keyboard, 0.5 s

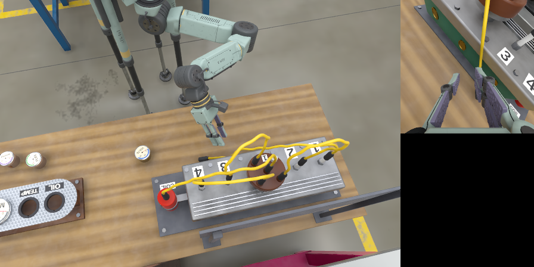R 61 895 359, 41 77 -49, -48 -27 -84, 32. Base. Camera 1022, -1 92 38, 100 1 0

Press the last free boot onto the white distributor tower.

> a61 f46 s18 i4 q3 j8
